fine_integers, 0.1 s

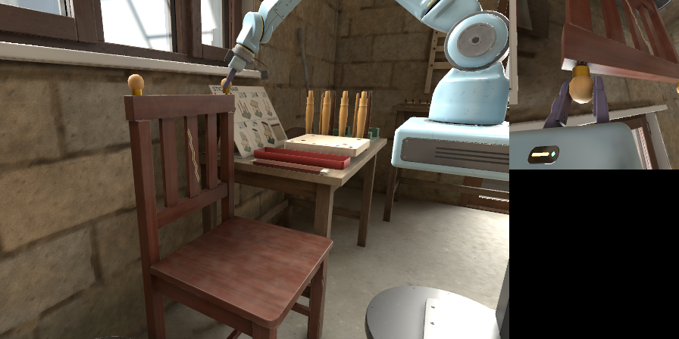R 704 54 907, 39 30 -87, -62 78 -1, 31. Camera 115 872 892, 49 -83 -25, -86 -51 1
70361,5350,90687,-8707,24907,2214,3136

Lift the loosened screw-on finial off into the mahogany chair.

70035,4939,90490,-12624,23415,3277,0
